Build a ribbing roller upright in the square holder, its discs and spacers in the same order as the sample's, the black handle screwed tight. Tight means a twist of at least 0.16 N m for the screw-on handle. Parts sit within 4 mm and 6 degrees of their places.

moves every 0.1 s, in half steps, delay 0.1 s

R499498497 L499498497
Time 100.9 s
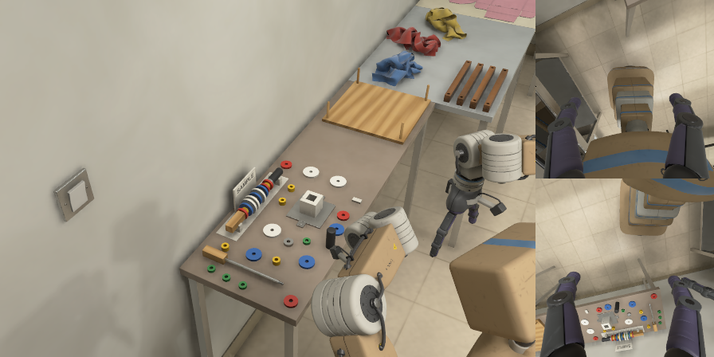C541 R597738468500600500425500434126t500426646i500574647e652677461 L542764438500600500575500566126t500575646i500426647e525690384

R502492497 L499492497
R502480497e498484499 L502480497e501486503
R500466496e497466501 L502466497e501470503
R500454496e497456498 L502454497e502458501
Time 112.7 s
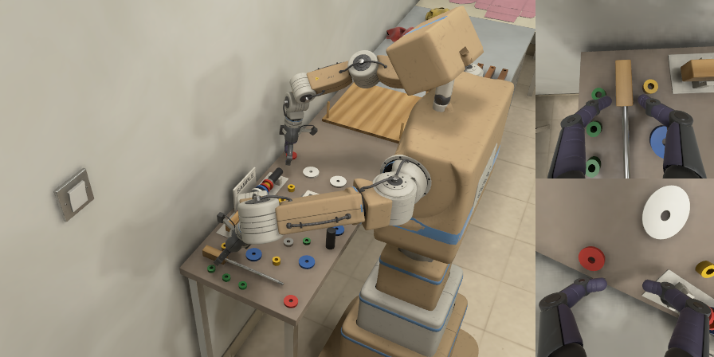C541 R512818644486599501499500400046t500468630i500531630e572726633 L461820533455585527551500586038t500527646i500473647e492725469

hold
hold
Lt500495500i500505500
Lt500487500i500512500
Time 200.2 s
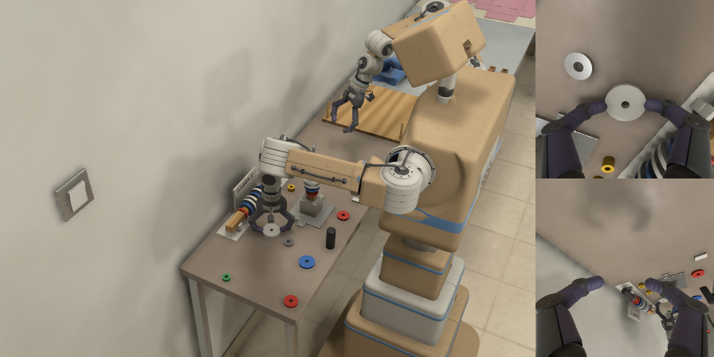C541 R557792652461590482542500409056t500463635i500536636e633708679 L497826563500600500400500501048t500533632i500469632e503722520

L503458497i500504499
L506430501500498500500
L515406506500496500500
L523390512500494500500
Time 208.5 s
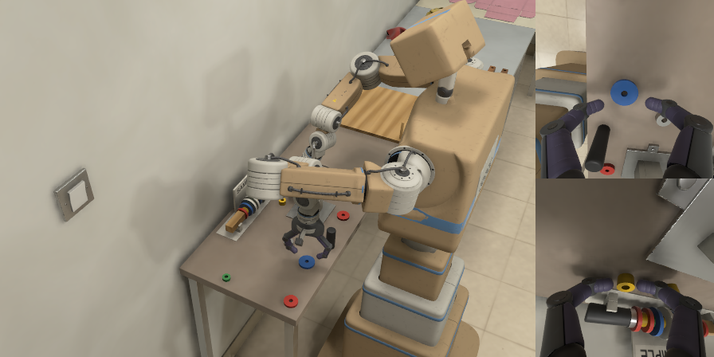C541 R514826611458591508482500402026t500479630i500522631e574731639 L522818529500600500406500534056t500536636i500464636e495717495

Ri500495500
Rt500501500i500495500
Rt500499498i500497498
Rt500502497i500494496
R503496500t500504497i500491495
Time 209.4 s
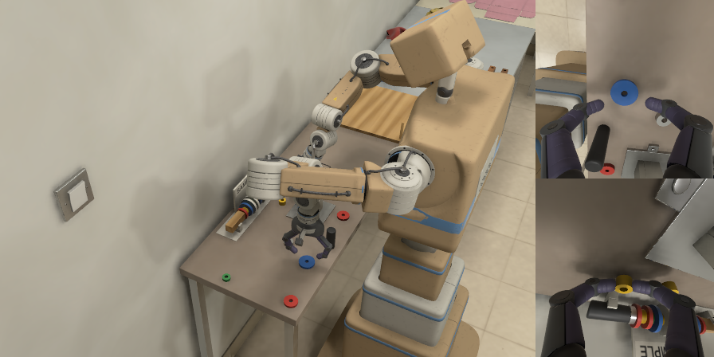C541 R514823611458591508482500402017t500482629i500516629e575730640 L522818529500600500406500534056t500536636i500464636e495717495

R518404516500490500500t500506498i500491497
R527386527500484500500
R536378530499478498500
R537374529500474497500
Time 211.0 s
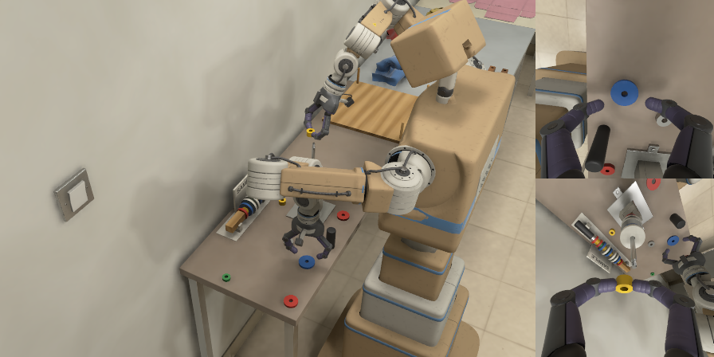C541 R527753586460591487533501406017t500482630i500516630e586681639 L522818529500600500406500534056t500536636i500464636e495716495

R509506490
R508502494
hold
hold
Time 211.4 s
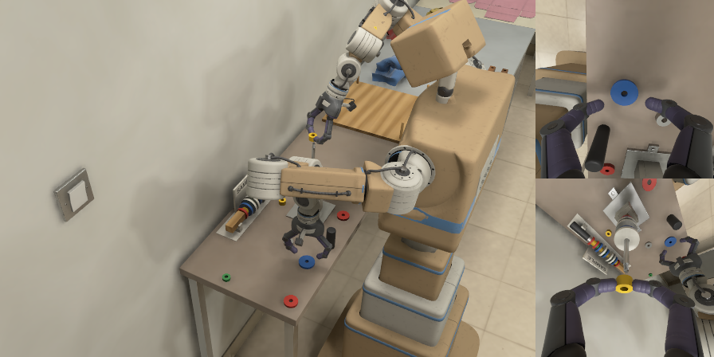C541 R528755584460591486533500406017t500482630i500516630e585681638 L522818529500600500406500534056t500536636i500464636e495716495

hold
R506512501 L503516500
R507526499e494512502 L503534500
R507536499 L503538500
R506542501 L503534500
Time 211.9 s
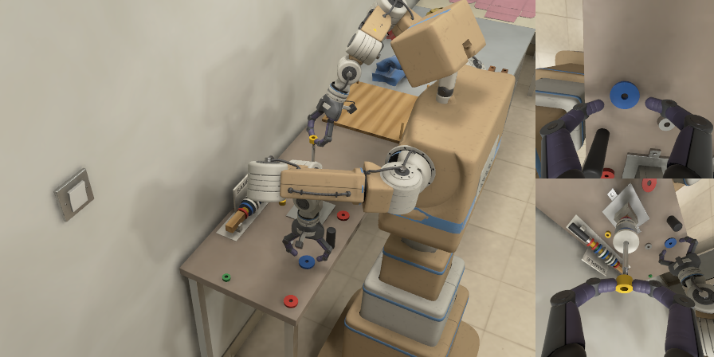C541 R529758584460591486533500406017t500482630i500516630e584682638 L522821530500600500406500534056t500536636i500464636e495720495

R503556500 L503518500
R503574500
R503576500
R503566500
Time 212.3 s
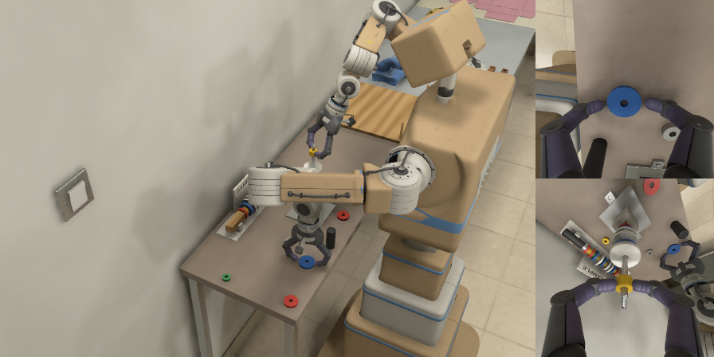C541 R529770584460591486533500406017t500482630i500516630e580690638 L522826530500600500406500534055t500536635i500464635e496723496

R503540500 Lt500501501i500500501
hold
R503498500
R503498500 Lt500502501
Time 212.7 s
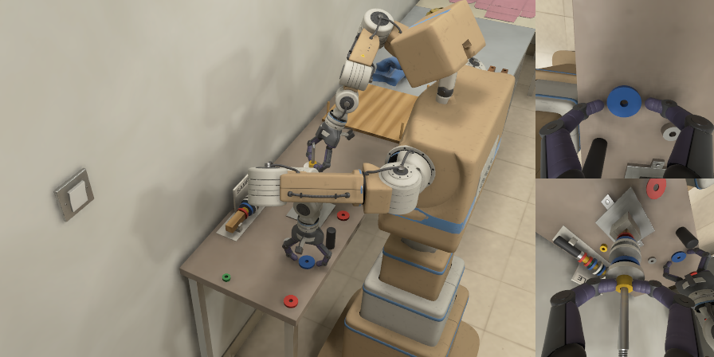C541 R529780584460591486533500406017t500482630i500516630e578696639 L522826530500600500406500534055t500536635i500464635e496723496

R503498500t500504498i500492496 L503504500t500498499i500507496
R503496500t500501499i500497499 Lt500496499i500502500
Rt500499500i500501500 L504506499i500505499
R503494500t500497500i500503500 Lt500496499i500505499
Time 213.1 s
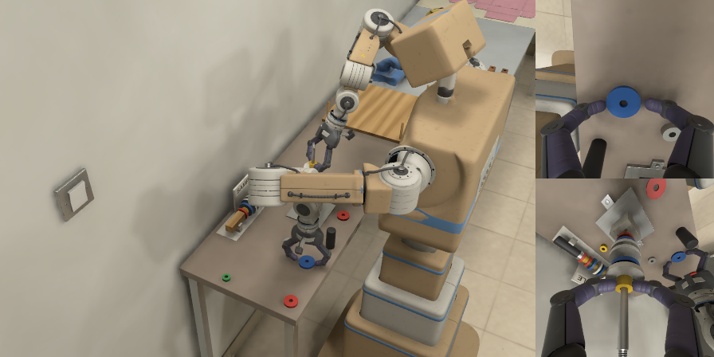C541 R529780584460591486533500406018t500482630i500516630e578696639 L521826530500600500406499534050t500534633i500468633e496723496

R510494502t500495500i500505500
R535492510t500486501i500514500e513488515
R560494523t500489501i500512500e524484532 L502500499t500497498i500505496
R577504543500498500500t500494501 Lt500496497
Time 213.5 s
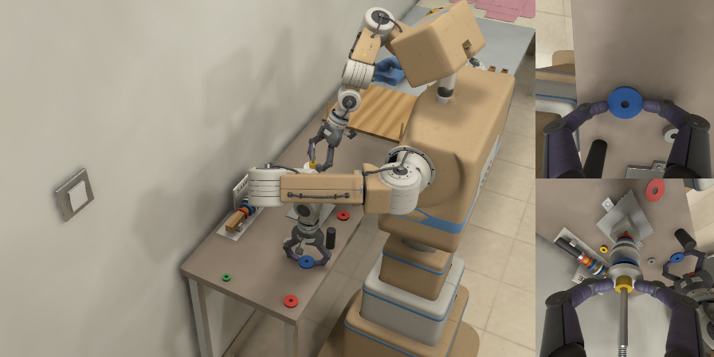C541 R532779585460591486533500406030t500475630i500522631e579695640 L522826530500600500406500534043t500531632i500471632e496724496

R581522560499496498500i500503500 Lt500496497i500504497
R578546578499492498500t500501500 L503490500t500493498i500506499
R566562588502490499500t500500499 L503478500t500494499
R552558579502490499500t500500499 L503458503
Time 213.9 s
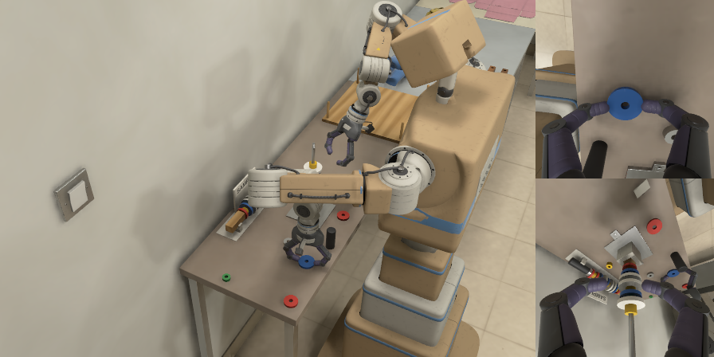C541 R547784597460590484536500407045t500469631i500530631e588698655 L522826529500600500406500534040t500529630i500472630e496724496

R540544558500492500500 L504438507500498500500i500507498
R523522530 L505418522500492500500
L507404536500486500500e510422525
R503498500502500499500 L508396550499482498500
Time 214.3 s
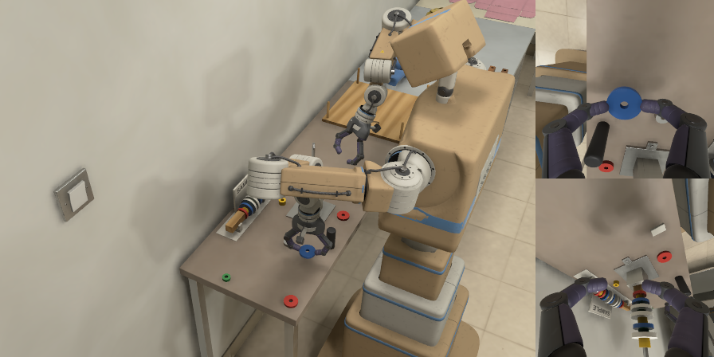C541 R556794610461590482542500409045t500469630i500530631e601709668 L522814532500600501405500532040t500528630i500472631e496715496

L509392558499478498500
L510394562499476498500
L510392562500476500500
L510392562500478500500
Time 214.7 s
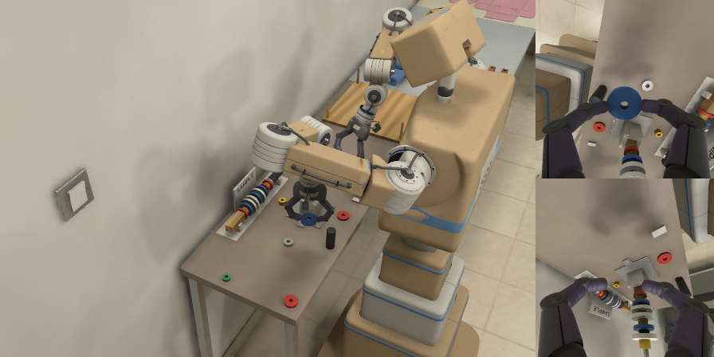C541 R556794610462591483542500409045t500469630i500530631e600709668 L524792543500600501402500517040t500528630i500472631e500698502

L511394561499478498500e543430529
Re499494498 L510392562499476498500e554420530
L511392564500476500500e558426529
L511396564500478500500e561436533
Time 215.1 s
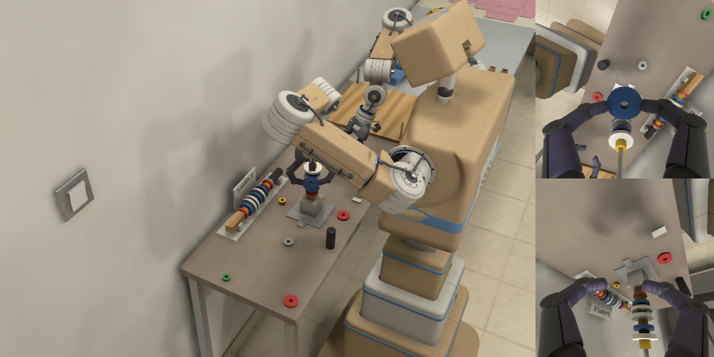C541 R556794610462591483542500409045t500469630i500530631e600708668 L525770556500600500400500500040t500528630i500472631e509682508

L511406566500480500500e567444540
L511442579500484500500e564470561
L512482586500490500500e554502577
L509506570500494500500
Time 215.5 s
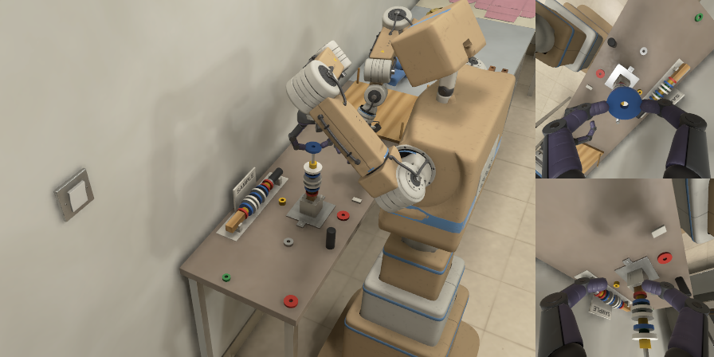C541 R556794610462591483542500409045t500469630i500530631e600708668 L528752571500600500401500486040t500528630i500472631e523670517

L507514546
L505512525503500500500
L502508512
L502504506
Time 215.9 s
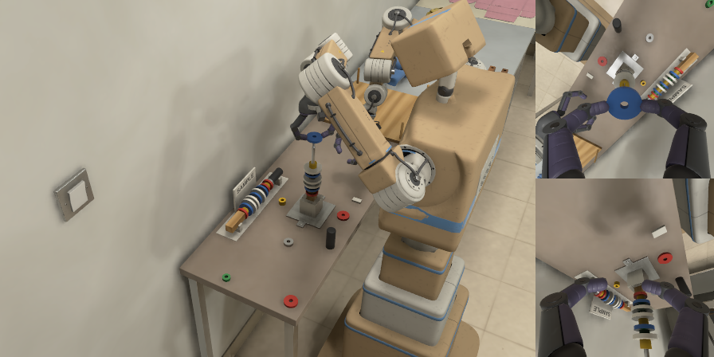C541 R556794610462591483541500409045t500469630i500530631e600708668 L529754583500600499401500483040t500528630i500472631e529673528

L503502503
L501500502
hold
hold
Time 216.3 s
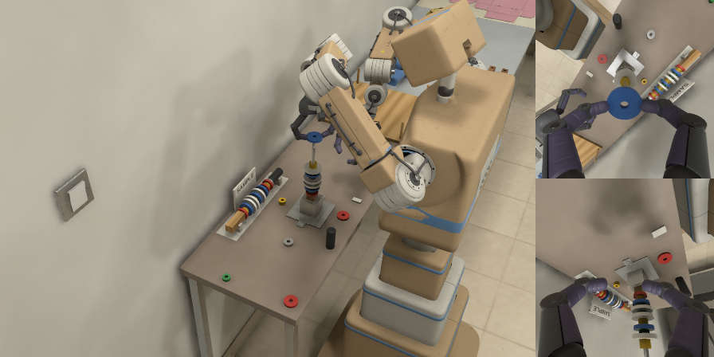C541 R556794610461591483542500409045t500469630i500530631e600708668 L529755585500600500401500483040t500528630i500472631e529674529

hold
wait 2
R498498494 L499498493
hold
hold
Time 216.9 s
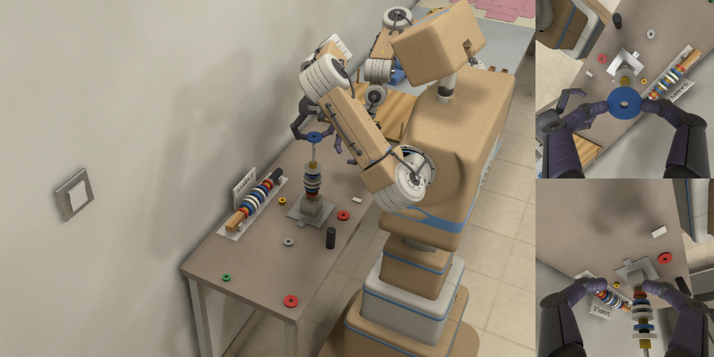C541 R556794610461591483542500409045t500469630i500530631e600708668 L529755585500600500401500483040t500528630i500472631e529674529

hold
hold
L502512496t500495499i500510496
L501528494
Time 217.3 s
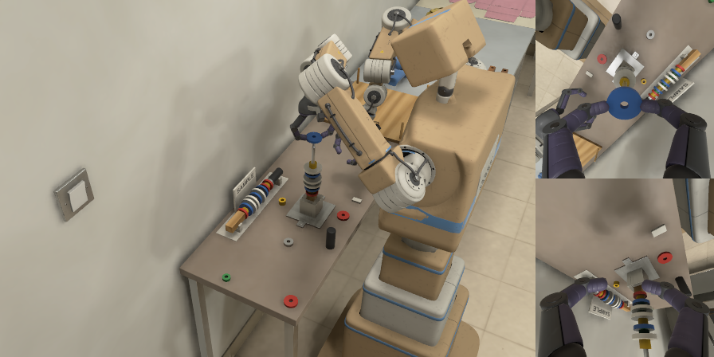C541 R555794610461591483542500409045t500469630i500530631e600708668 L529755584500600500401500483040t500528630i500472631e529674529

L501536494
L502538496503500500500t500494498
L502540496514500504500
L501540494528500505500
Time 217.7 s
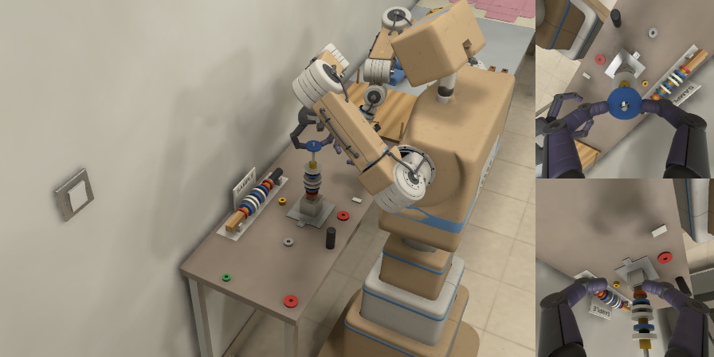C541 R555794610462591483542500409045t500469630i500530631e600708668 L529763584500600501401500483039t500529631i500472630e525678529

L499540493542500507500
L501542494548500507500
L503538495542500507500
L505532496531500506500e467528470
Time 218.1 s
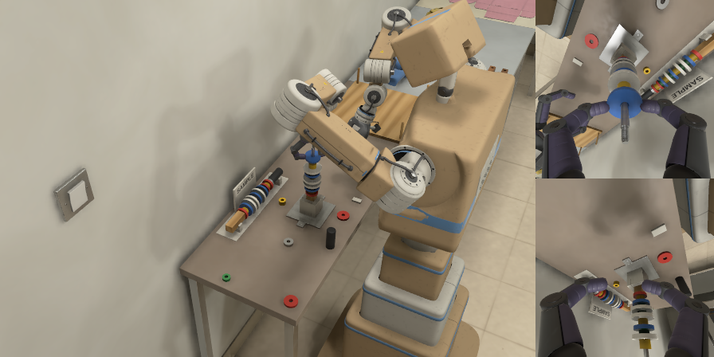C541 R555794609461591483542500409045t500469630i500530631e600708668 L529773584495595530401500483039t500528631i500472630e513684519

L503518497517500502500
L503504497506500501500
hold
hold
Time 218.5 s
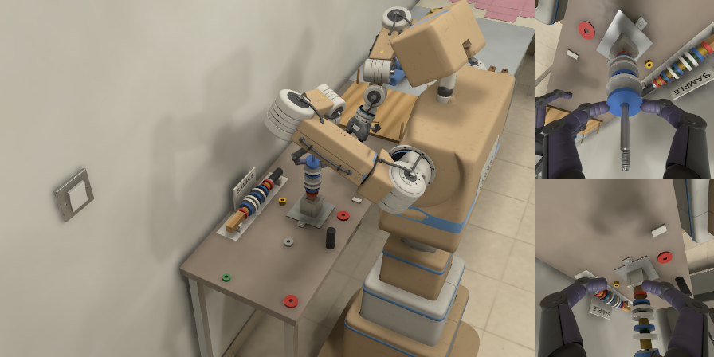C541 R555794610462591483542500409045t500469630i500530631e600708668 L529776585493591540401500483039t500528631i500472630e508688515

Lt500496498i500507498
L500496497t500498500i500502500
L500494497t500501500i500499500
L504494492t500503500i500497500
L507492465t500504500i500496500
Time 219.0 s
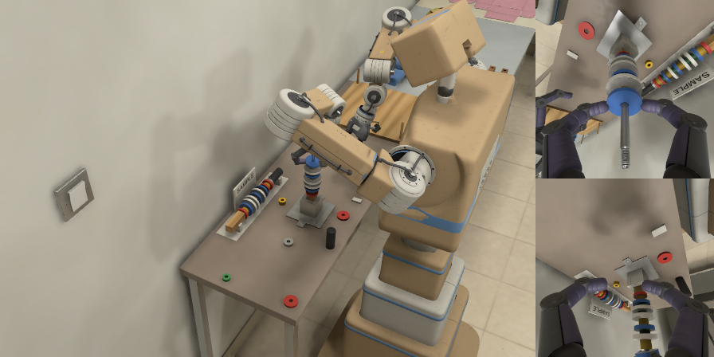C541 R555794610462591483542500409045t500469630i500530631e600708668 L529776584493591540401500483042t500530631i500471631e508688515

L507492437
L493502417497502500500
L471514409493504498500
L441530411487504497500e468524412
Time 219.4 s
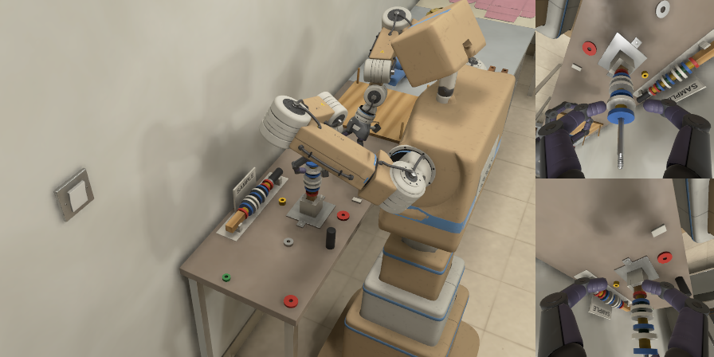C541 R556794609461591483542500409045t500469630i500530631e600708668 L528776571493592539401500484049t500533631i500468631e506687506

L417542419483506498500e472534417
L406548425483508498500e477540423
L406550425482508497500e483540436
L405550423482506500500e489534449
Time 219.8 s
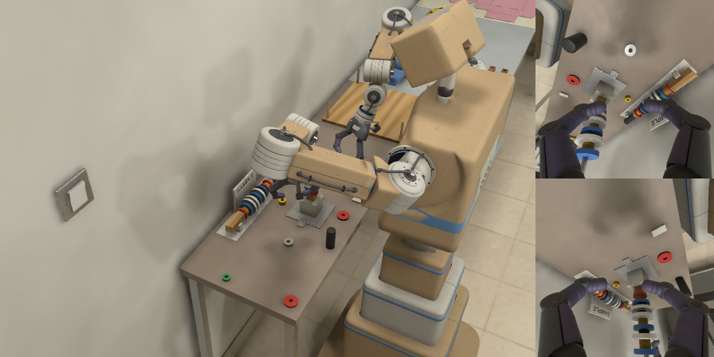C541 R555794609462591483541500409045t500469630i500530631e600708668 L510785553497596529401500489049t500533631i500468631e500694488

L406548425482506500500e493530467
L406548425482506500500e494528477
L406548425483508501500e493538488
L403550424483508501500e491544492
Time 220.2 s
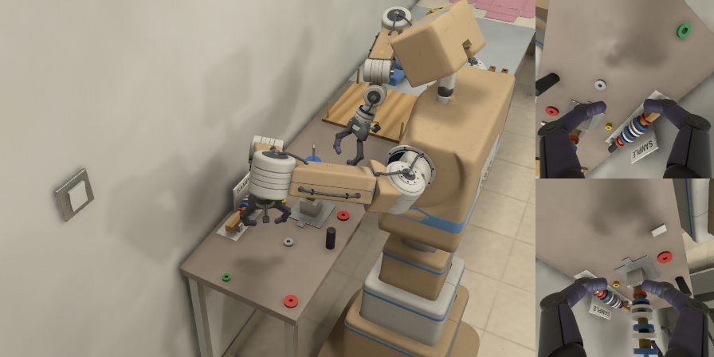C541 R555794609461591483542500409045t500469630i500530631e600708668 L490797537500599516400501494049t500533631i500468631e498700478

L407550426483506501500e490550503
L407552429481506503500e488550517
L418552436484506503500e493548532
L446550457490504503500e492538528
